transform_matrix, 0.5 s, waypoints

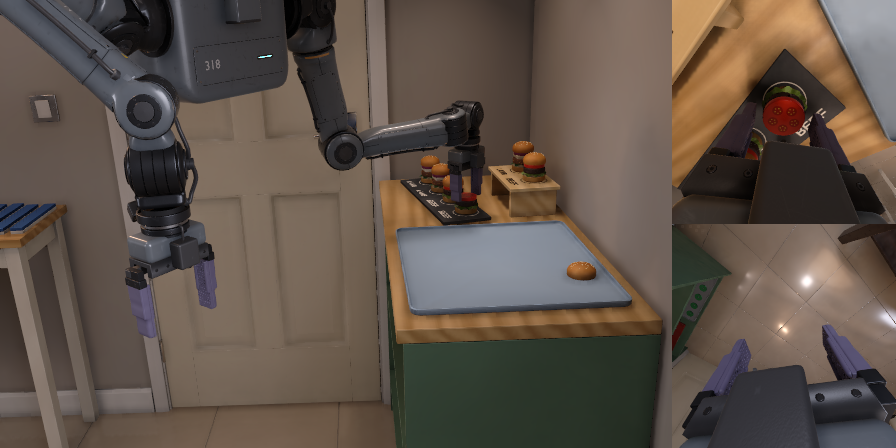R 353 -402 1045, 0 0 -100, 0 -100 0, 94. L 211 634 925, 0 0 -100, -17 -99 0, 69. Base. Camera 1095 -907 1460, -62 71 -33, 76 64 -6
right matrix: 1.000 0.000 0.000 0.353 0.000 -1.000 0.000 -0.402 0.000 0.000 -1.000 1.045; gripper: 0.094
left matrix: 0.985 -0.172 -0.004 0.211 -0.172 -0.985 -0.001 0.634 -0.003 0.001 -1.000 0.925; gripper: 0.069
base: 0.000 0.000 0.000

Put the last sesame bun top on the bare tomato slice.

left matrix: 0.983 -0.181 -0.004 0.262 -0.181 -0.983 0.001 0.606 -0.004 -0.001 -1.000 0.943
